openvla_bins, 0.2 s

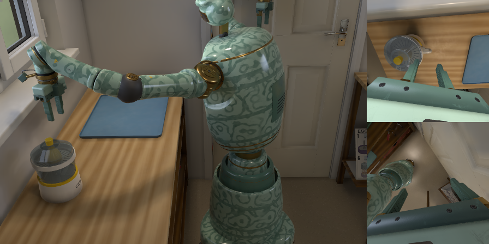R 409 -501 1961, 5 87 49, 47 -45 76, 110. L -435 -28 1297, 4 87 48, 34 -47 82, 44. Base. Camera 1651, -5 -87 -49

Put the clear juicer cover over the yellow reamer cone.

128 128 128 128 128 128 255 129 124 135 128 128 128 102 128 128 128
